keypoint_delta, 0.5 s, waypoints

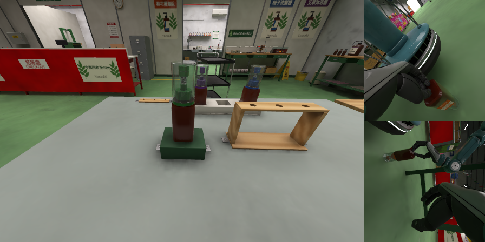R -5 775 179, -25 77 59, -96 -11 -26, 52, tips 15 13 125, 24 80 126, 6 80 126. L -221 860 -24, -1 100 0, -39 0 92, 6, tips 16 -39 122, 23 -60 124, 6 -59 124. Base. Head 15 32. Camera 1068, 0 53 85, 100 0 0

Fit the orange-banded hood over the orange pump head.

R500500500505501501497500499t500500500i500500500m500500500 L500494501495500515507500487t500509502i501492502m500496501 B500500500 E500501
